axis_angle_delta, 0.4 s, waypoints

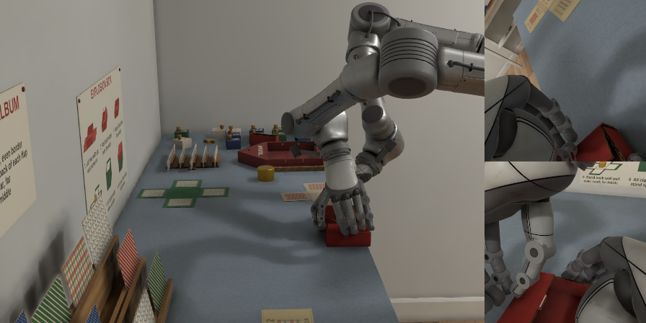R 547 15 30, 0 56 -83, 100 0 0, 91, tips 9 -5 134, 26 102 135, 6 102 135, -11 102 131. L 547 72 47, -26 -8 -96, -1 -100 8, 2, tips 19 -49 129, 25 -67 135, 6 -67 136, -11 -67 131. Base. Camera 737 1537 591, 2 -97 -26, -100 -2 -3

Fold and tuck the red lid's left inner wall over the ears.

right position: 0.4 0.0 -0.2; rotation: -0.14 0.94 -0.30 0.4; gripper: 7.7; thumb: -0.2 0.6 0.1; index: 0.1 -0.5 0.0; middle: 0.0 -0.4 0.0; ring: 0.0 -0.2 0.0
left position: 0.4 0.4 -0.2; rotation: -0.91 -0.41 0.07 6.8; gripper: 3.1; thumb: -0.6 3.0 0.8; index: 0.0 0.0 0.0; middle: 0.0 -0.1 0.0; ring: 0.0 -0.1 0.0
base: 0.0 0.0 0.0
